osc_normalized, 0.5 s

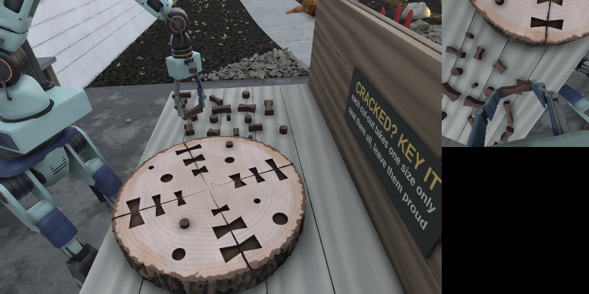R 422 301 118, 0 1 -100, -43 -91 0, 79. Base. Camera 903 -437 574, -37 72 -59, 91 40 -8

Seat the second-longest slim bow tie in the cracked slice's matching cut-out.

[0.289, -0.673, 0.022, 0.002, 0.004, -0.377, 0.00, 0.000, 0.000, 0.000]
